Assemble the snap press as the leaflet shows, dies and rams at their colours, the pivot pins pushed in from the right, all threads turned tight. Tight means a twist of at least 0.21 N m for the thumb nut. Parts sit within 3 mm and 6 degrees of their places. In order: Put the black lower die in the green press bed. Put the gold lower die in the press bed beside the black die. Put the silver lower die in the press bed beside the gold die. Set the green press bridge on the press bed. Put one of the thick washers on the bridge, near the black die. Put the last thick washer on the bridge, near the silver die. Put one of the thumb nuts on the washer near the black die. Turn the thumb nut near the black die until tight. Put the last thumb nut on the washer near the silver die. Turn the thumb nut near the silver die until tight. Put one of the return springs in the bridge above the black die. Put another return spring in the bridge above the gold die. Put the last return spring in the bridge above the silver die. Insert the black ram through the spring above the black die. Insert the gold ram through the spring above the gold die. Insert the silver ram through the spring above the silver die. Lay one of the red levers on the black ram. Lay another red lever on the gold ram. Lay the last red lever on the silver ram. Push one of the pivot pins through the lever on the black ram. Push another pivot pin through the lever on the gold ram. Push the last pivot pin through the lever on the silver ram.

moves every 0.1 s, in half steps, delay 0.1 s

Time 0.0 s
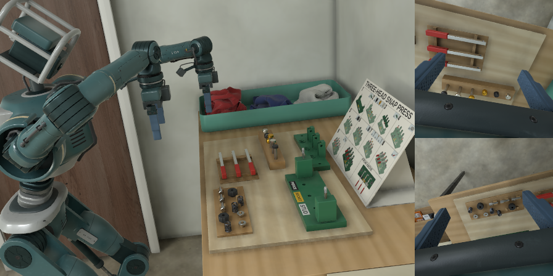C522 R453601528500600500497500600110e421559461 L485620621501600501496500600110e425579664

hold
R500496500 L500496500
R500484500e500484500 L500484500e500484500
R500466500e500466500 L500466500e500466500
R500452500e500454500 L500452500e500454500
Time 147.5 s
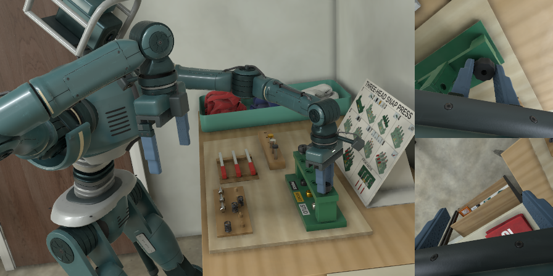C522 R474578433500600500537500593110e411546399 L562647505500600501433501426035e518585565

L499500498
L499500498500492500500
L499500498500454500500
L500500500500414500500e500500500
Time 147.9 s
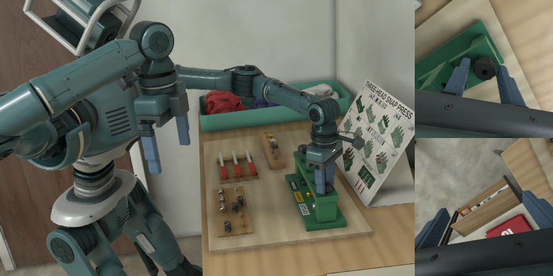C522 R474578433500600500537500593110e411546399 L562647505500600501438501422041e518585565

L500500500500394500500
L500500500500390500500
L500502500500392500500e500502500
L500500500500388500500
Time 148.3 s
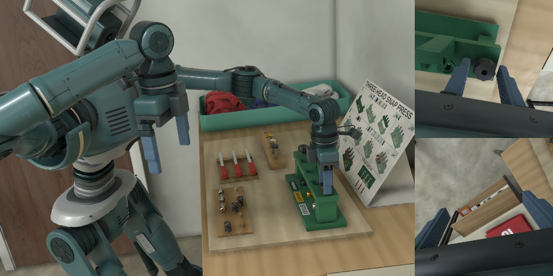C522 R474579433500600500537500593110e411546399 L562647505500600501519501402041e518585565

L500498500500388500500
L500500500500390500500e500500500
L500500500500392500500
L500500500500392500500
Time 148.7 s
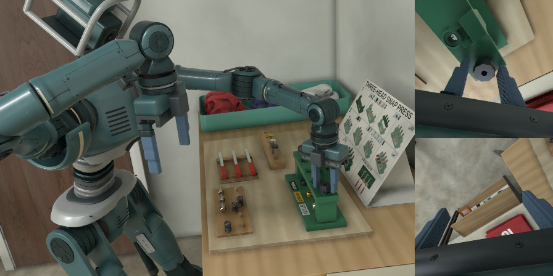C522 R474578433500600500537500593110e411546399 L562647505501600501584500446041e518586565

L500502500500390500500
L500500500500390500500e500500500
L500500500500390500500
L500498500500390500500
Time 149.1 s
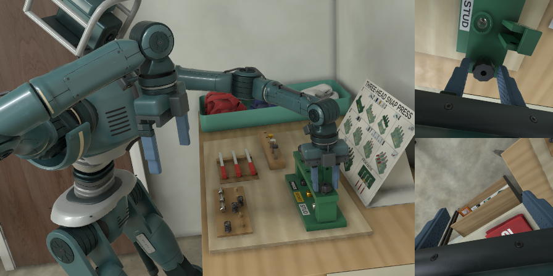C522 R474579433500600500537500593110e411546399 L562647505501600501599499514041e518586565

L500500500498390501500
L500500500498390501500e502500499
L500502500501388502500
L500500500500388500500
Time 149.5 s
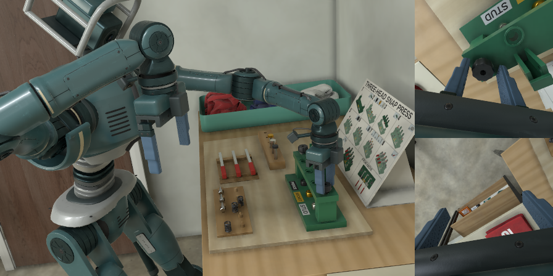C522 R474578433500600500537500593110e411546399 L562647505501600501558499581041e518587565

L499500498500390500500
L501500502500396500500
L500500500500436500500
L500500500500476500500
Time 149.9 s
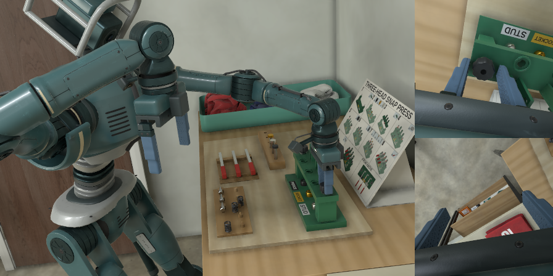C522 R474578433500600500537500593110e411546399 L562647505501600501487499599041e517588564

hold
L500500500500500500460
hold
hold
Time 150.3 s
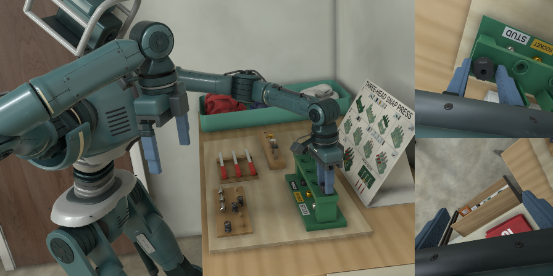C522 R474578433500600500537500593110e411546399 L562647505501600501482499598033e517589564

hold
L498500501500508500500
L498500501500544500500e502492504
L498500501500584500500
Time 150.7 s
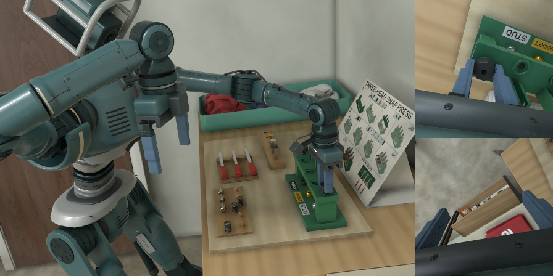C522 R474579433500600500537500593110e411546399 L562647504501600501487499599029e517589564

L499500503500606500500
L499500503500610500500
L499500503500610500500e502490504
L499500503500612500500
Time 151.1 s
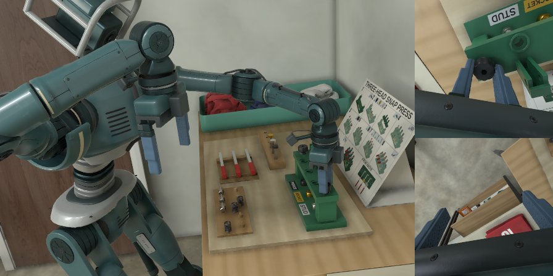C522 R474579433500600500537500593110e411546399 L562647504501600501559499581029e517588565

L499500503500612500500
L499500503500612500500
L499500503500610500500
L501500502500608500500
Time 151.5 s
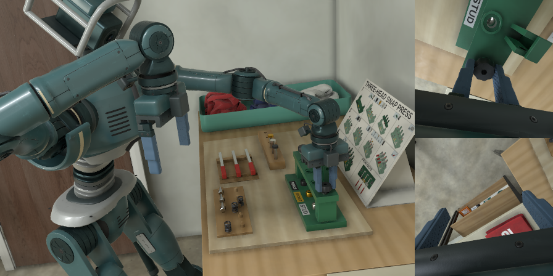C522 R474579433500600500537500593110e411546399 L562647504501600501600499504029e518587565

L501498502500610500500e501492502
L501498502500610500500
L502498504500610500500
L502498504500602500500
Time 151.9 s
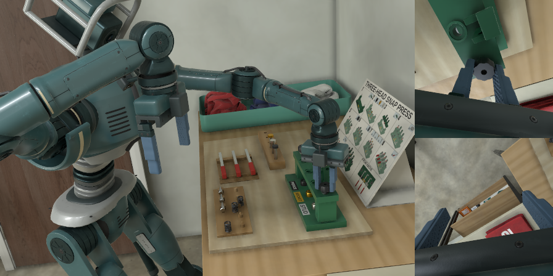C522 R474579433500600500537500593110e411546399 L562647504500600501579500438029e518586565

L501498502500566500500
hold
hold
L501498502500504500500
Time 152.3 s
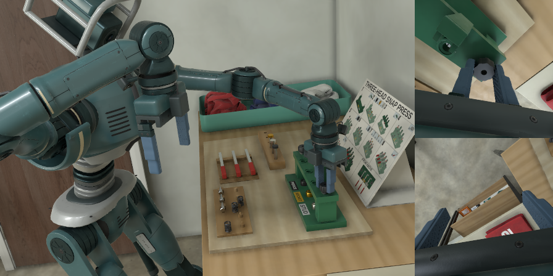C522 R474578433500600500537500593110e411546399 L562647504500600501551500414029e518586565

hold
hold
L501498502500504500513
hold
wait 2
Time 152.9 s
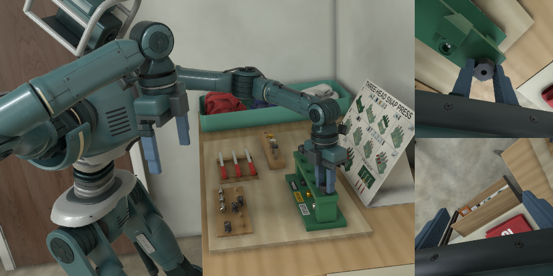C522 R474578433500600500537500593110e411546399 L562647504500600500550500413029e518586565

hold
hold
hold
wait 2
L500488500
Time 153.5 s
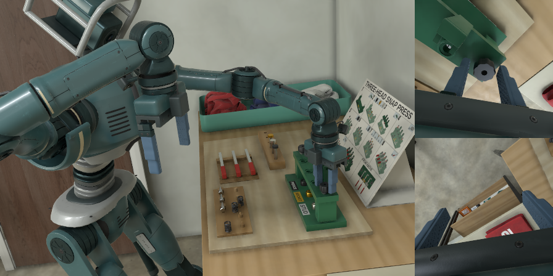C522 R474578433500600500537500593110e411546399 L562647505500600501549500413042e518586565

L498474501500498500500
L484458509500492500500e507472525
L463454521500484500489e509474549
L440474536500470500500e505492574
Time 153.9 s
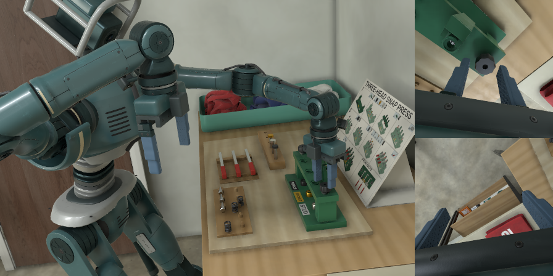C522 R474579433500600500537500593110e411546399 L561642505500600500551500414042e518583567

L418506546500458500500e500508588
L408526553501454502500
L405530552501456502500
L405530552501458502500
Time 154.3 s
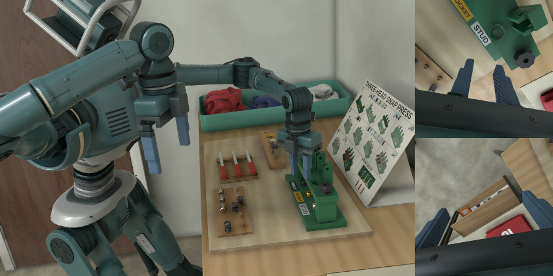C522 R474579433500600500537500593110e411546399 L545641514501600500572499431031e519583584

L405530552501458502500
L408530553501458502500
L406532554501458502500
L408532553501458502500
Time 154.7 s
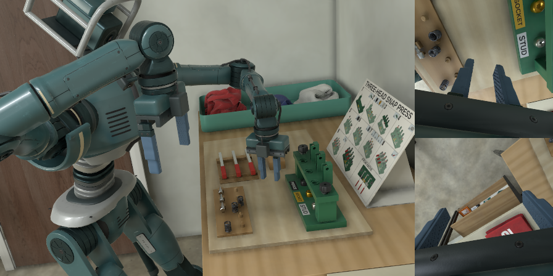C522 R474578433500600500537500593110e411546399 L525647525502600500590499456031e515587599

L412534549501458502500e478514543
L433542537501468502500
L458548523501480502500
L477544513501490502500
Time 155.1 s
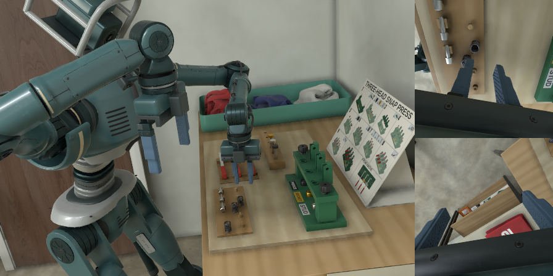C522 R473578433500600500537500593110e411546399 L507656535501600501599499484031e510593610

L491532504
L498518501
hold
L500500500
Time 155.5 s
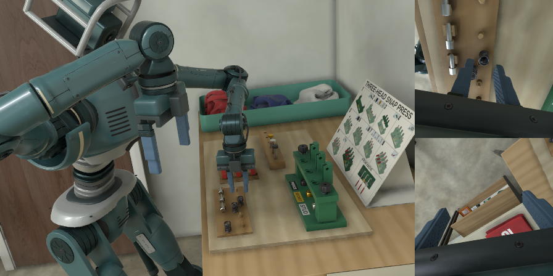C522 R474578433500600500537500593110e411546399 L504662536501600501599499487031e509595610

hold
L500500500
L500508500
L501516502
L501526502
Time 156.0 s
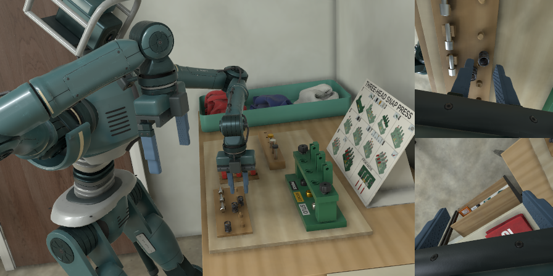C522 R474578433500600500537500593110e411546399 L504663537501600501599499487031e509595610

L500530500
L500528500
L500520500
L500510500
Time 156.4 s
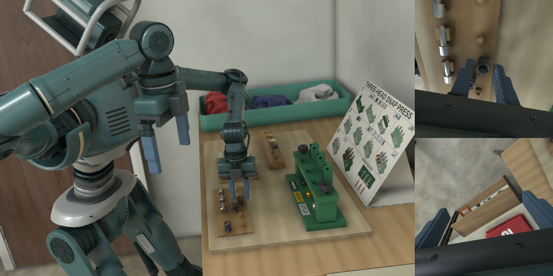C522 R474578433500600500537500593110e411546399 L505668537501600501599499487031e508597609

hold
L500500500
L500500500500500500469
hold
hold
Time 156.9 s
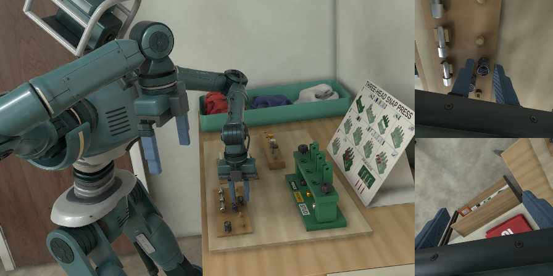C522 R474578433500600500537500593110e411546399 L505669537501600501599499487021e508598609

hold
hold
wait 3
L500488500
L500472500
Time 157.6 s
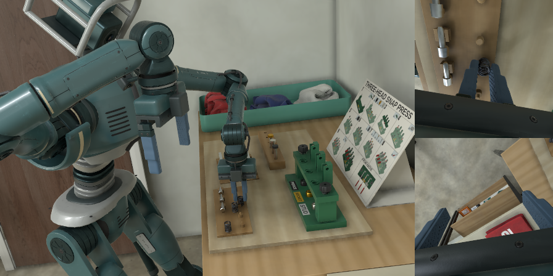C522 R474578433500600500537500593110e411546399 L505669537501600501599499487018e508598609

L508450503500498500500
L516436506500492500500
L534436511500468500500
L551444516500444500500e498468521
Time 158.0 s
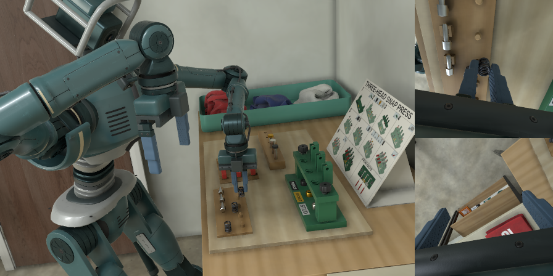C522 R474578433500600500537500593110e411546399 L506660537501600501599499489018e509594611

L566452520500430500500e497470521
L574456523500426500500
L578458526500424500500
L580456525500422500500
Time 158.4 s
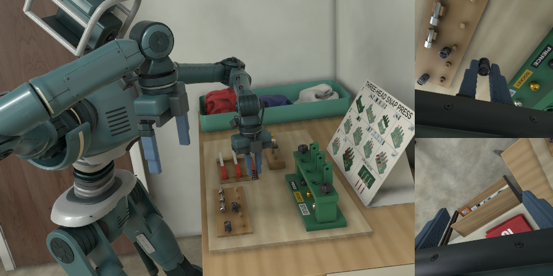C522 R474578433500600500537500593110e411546399 L519649541501600501594499535018e508588615

L578456526500424500500
L578458526500424500500
L578458526502424499500
L577458524502426499500e507480492
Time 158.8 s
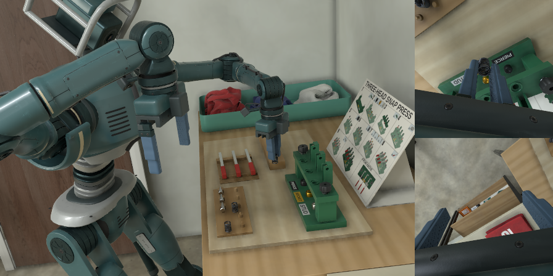C522 R474578433500600500537500593110e411546399 L536640547500600500559500580018e508585616

L569464521500430500500e508482490
L562472520500436500500e509484487
L549490515500450500500e508494488
L533508509502466499500e506504489
